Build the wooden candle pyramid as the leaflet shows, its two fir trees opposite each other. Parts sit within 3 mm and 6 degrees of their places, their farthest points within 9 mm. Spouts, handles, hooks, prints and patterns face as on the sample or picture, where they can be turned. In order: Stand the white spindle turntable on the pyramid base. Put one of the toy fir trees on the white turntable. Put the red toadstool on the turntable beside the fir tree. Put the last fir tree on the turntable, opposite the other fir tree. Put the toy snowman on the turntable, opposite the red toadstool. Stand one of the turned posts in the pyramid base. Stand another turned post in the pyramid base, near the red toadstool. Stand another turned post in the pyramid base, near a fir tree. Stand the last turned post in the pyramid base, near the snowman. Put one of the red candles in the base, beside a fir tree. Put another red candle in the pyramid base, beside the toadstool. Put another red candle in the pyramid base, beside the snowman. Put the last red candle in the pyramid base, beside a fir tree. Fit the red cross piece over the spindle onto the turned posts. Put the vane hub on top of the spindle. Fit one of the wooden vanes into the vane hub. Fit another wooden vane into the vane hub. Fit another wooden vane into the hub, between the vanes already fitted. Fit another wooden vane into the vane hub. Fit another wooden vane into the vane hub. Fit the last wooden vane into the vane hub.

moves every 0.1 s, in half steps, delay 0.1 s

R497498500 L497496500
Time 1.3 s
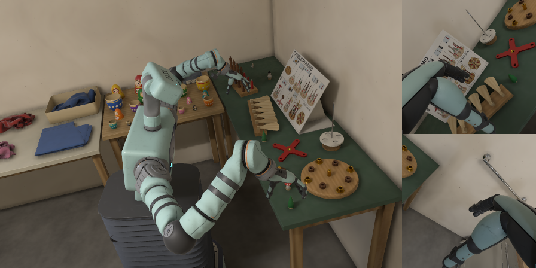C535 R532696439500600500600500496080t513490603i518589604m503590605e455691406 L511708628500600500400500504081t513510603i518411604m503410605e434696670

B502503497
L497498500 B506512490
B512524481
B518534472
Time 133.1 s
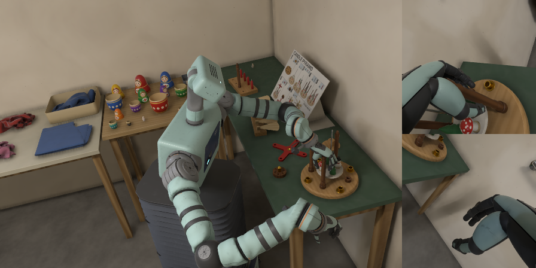C535 R560738430500600501591500542035t512515604i518563606m504563605e472717408 L582741513502600501406502533032t513483604i518439606m504438605e561723591

L500498503
L500488503e499502496
L497476503t500502500i500497500m500497500
L497454503
L498436504t500502500
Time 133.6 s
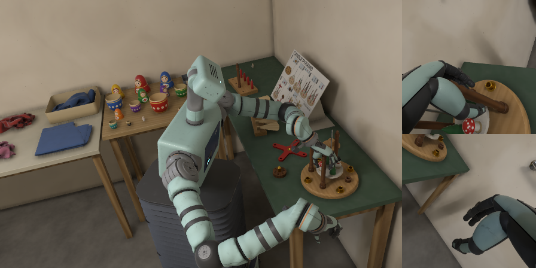C535 R560738430500600501591500542035t512515604i518563606m504563605e472717409 L582739513502600501406502533034t513484604i518438605m504438605e561722591

L498418504
L498406507
L498404517500496500500e510430502
L497412531500494500500e506434513
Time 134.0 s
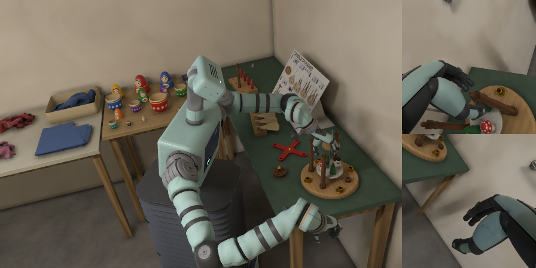C535 R560738430500600501591500542035t512515604i518563606m504563605e472717409 L582720514503600501406502533038t513485604i518435605m503435605e565705590

L498422551500488500500e501430533
L497430568500482500500e495428554
L495442582498476501500e487430566
L494452590500472503500e479434572
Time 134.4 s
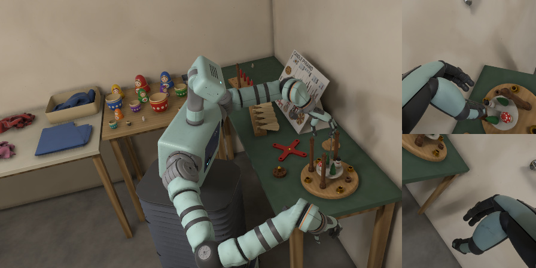C535 R560738430500600501591500542035t512515604i518563606m504563605e472717408 L581704526503600500403503523038t513486604i518435605m503435605e563688602

L491462596501470502500e470436580
L490470597501472502500e463442580
L491478599501474502500
L491482601501474502500
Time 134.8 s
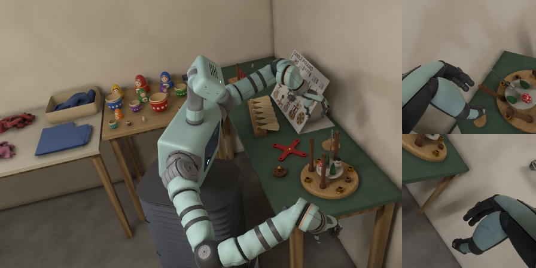C535 R560738430500600501591500542035t512515604i518563606m504563605e472718408 L579696546502600501400502502038t513486604i518435605m503435605e555676620

L488484601501476502500
L487488600501478502500
L489492590501480502500
L489496577501482502500
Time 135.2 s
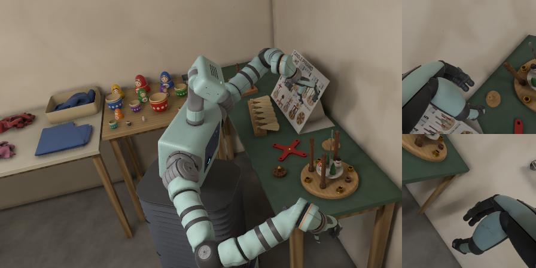C535 R560738431500600501591500542035t512515604i518563606m504563605e472717408 L577694568501600501401501484038t513486604i518435605m503435605e543672637

L490498560501486502500
L493496545501490502500
L495496525
hold
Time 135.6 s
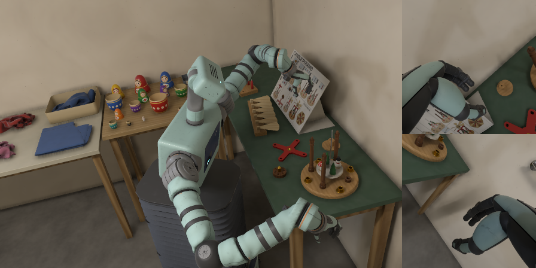C535 R560738431500600500591500542035t512515604i518563606m504563605e472717408 L575693580500600501403500475038t513486604i518435605m503435605e536672643

hold
hold
hold
hold
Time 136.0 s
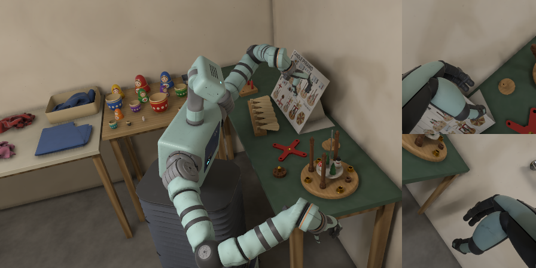C535 R560738431500600500591500542035t512515604i518563606m504563605e472717408 L575693580500600501403500475038t513486604i518435605m503435605e536672643

L497498500
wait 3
L498498501
L500500503497498500500e506510501
L499502506e507516502
L499504508497498503500e504516505
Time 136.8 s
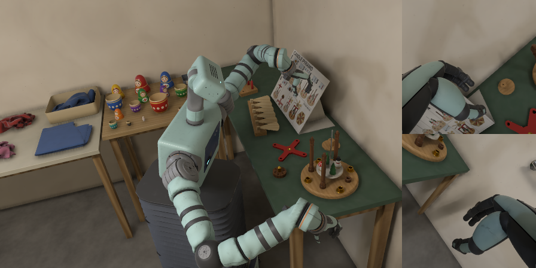C535 R560738430500600500591500542035t512515604i518563606m504563605e472717409 L576694580500600500403500474038t513486604i518435605m504435605e536674644

L499506511495498504500e499514506
L502506514494498502500e498520510
L503508519494496502500e496522511
L501510523494494502500e495524512
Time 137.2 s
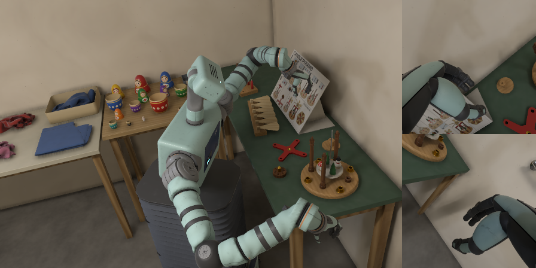C535 R560738430500600501591500542035t512515604i518563606m504563605e472717409 L576696583498600497404497473038t513486604i518435605m504435605e535676645

L499510527494494502500e492526515
L499508530494494502500e487522516
L498508533496492501500e483520520
L495506535496492501500e481520518
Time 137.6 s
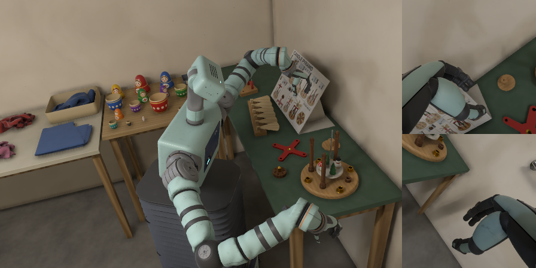C535 R560738431500600500591500542035t512515604i518563606m504563605e472717409 L576699589497600491406494468038t513486604i518435605m503435605e531682650

L495506538497490500500e478516518
L495504538500490500500e477512519
L492500538500492500500
L489498537502492499500e474506516
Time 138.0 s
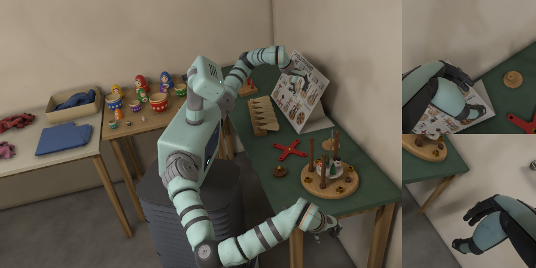C535 R560738431500600501591500542035t512515604i518563606m504563605e472717409 L576700597497599489408493461038t513486604i518435605m503435605e525684655

L487494534503492497500e472496513
L487492529504494499500e472486510
L488490523504496499500e475482508
L487488519506496498500e477480506
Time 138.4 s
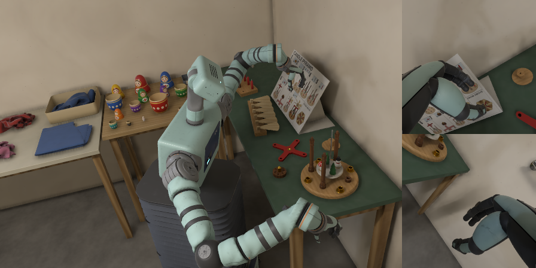C535 R560738431500600500591500542035t512515604i518563606m504563605e472717409 L574699603499600491410495457038t513486604i518435605m503435605e521684657

L489488515506498498500e480478501
L489488509506500498500e486480499
L493486504507500499500e490478498
L493486501506502501500e493478495
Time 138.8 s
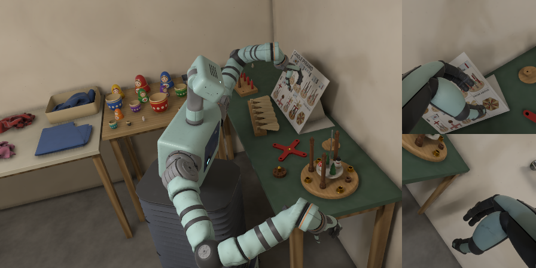C535 R560738431500600500591500542035t512515604i518563606m504563605e472717409 L572697606500600496410498456038t513486604i518435605m503435605e516680658

L493490498504502499500e496484495
L493490495504502499500e498484494
L495492494503502500500e499484493
L495494494501504502500e501488494
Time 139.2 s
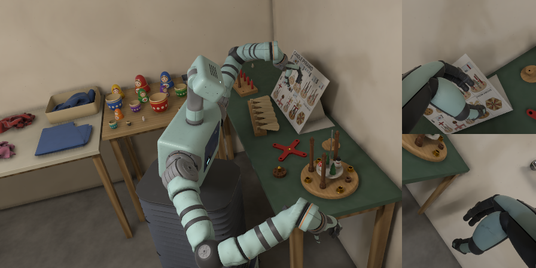C535 R560738431500600500591500542035t512515604i518563606m504563605e472717409 L572695605500600499409500458038t513486604i518435605m503435605e515676657

L495494494
L496494495503502500500
L497496497
L497496497500502500500
